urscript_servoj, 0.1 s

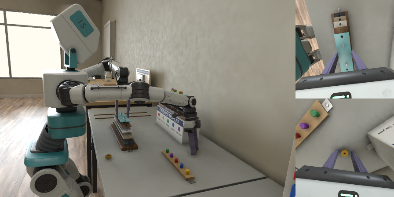R joints 98 33 -119 50 -79 71 -115, 642 -396 15, 13 -16 -98, 77 64 0, 53. L joints 113 3 -96 97 -68 82 -3, 348 -62 132, 1 0 -100, 100 -9 1, 55. Torso joints 302. Base. Camera -3 -1174 477, 41 89 -20, 91 -41 4
servoj([1.7092, 0.5811, -2.0819, 0.8645, -1.3855, 1.2324, -2.0030]) # right
rq_move(150) # right
servoj([1.9661, 0.0480, -1.6840, 1.7005, -1.1952, 1.4390, -0.0575]) # left
rq_move(145) # left
set_torso([0.302])
set_base([0.000, 0.000, 0.0000])

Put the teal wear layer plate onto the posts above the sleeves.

servoj([1.7109, 0.5812, -2.0817, 0.8644, -1.3851, 1.2343, -2.0036]) # right
rq_move(229) # right
servoj([1.9648, 0.0477, -1.6855, 1.7009, -1.1966, 1.4373, -0.0572]) # left
rq_move(107) # left
set_base([0.000, 0.000, -0.0001])
